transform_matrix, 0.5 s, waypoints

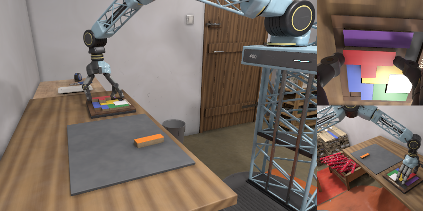R 722 -500 56, -1 1 -100, -99 12 1, 89, tips 0 -59 176, 30 106 172, 0 54 178, -30 98 175. Camera 989 606 357, -45 -84 -31, -88 48 -2
matrix: -0.119 -0.993 -0.005 0.722 -0.993 0.119 0.008 -0.500 -0.007 0.006 -1.000 0.056; gripper: 0.089; thumb: 0.000 -0.059 0.176; index: 0.030 0.106 0.172; middle: 0.000 0.054 0.178; ring: -0.030 0.098 0.175

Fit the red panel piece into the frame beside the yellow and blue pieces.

matrix: -0.119 -0.993 -0.005 0.722 -0.993 0.119 0.008 -0.499 -0.007 0.006 -1.000 0.045; gripper: 0.075; thumb: 0.000 -0.047 0.176; index: 0.030 0.108 0.171; middle: 0.000 0.036 0.176
